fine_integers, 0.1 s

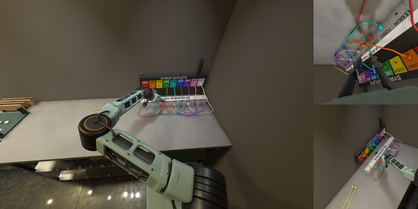R 661 44 171, 52 -48 -70, 68 73 2, 30. Base. Head -4 44. Camera 2 128 756, 72 -5 -69, -7 -100 0
66084,4448,17104,8832,22103,-3475,2953,0,0,0,-692,7671

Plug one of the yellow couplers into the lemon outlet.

66090,4547,17104,8827,22100,-3488,2953,0,1245,0,-661,7694
